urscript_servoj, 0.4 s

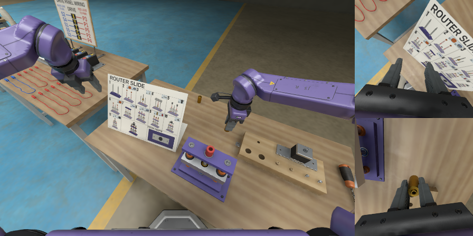R joints 128 49 52 110 84 91 -57, 477 -221 174, 0 0 -100, 98 -18 0, 24. L joints 148 57 46 101 77 94 16, 546 330 315, 34 6 -94, 18 -98 0, 51. Torso joints 685. Base. Head 0 50. Camera 128 0 637, 64 0 -77, 0 -100 0
servoj([2.2418, 0.8629, 0.9033, 1.9176, 1.4580, 1.5802, -0.9931]) # right
rq_move(191) # right
servoj([2.5787, 0.9916, 0.8058, 1.7575, 1.3382, 1.6397, 0.2776]) # left
rq_move(118) # left
set_torso([0.685])
set_base([0.000, 0.000, 0.0000])
set_head([-0.0010, 0.8720])

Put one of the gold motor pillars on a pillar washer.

servoj([2.3210, 0.7663, 1.0316, 2.0257, 1.5570, 1.6479, -1.1918]) # right
rq_move(254) # right
servoj([2.5791, 0.9928, 0.8057, 1.7583, 1.3379, 1.6394, 0.2778]) # left
set_base([0.000, 0.000, 0.0005])
